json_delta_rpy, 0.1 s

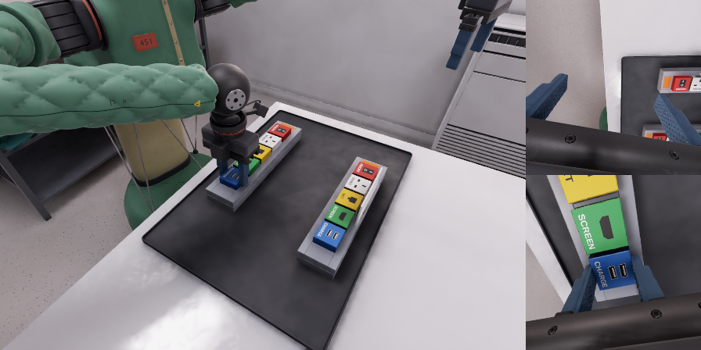R 633 -128 55, 0 -1 -100, 97 24 0, 44. L 867 315 268, 0 0 -100, 0 -100 0, 110. Camera 1040 -421 538, -52 49 -70, 69 72 -1

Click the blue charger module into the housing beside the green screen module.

{"right": {"position": {"x": -0.6, "y": 0.2, "z": 0.6}, "grip": 0.31}, "left": {"position": {"x": 0.1, "y": -0.1, "z": 0.0}}}
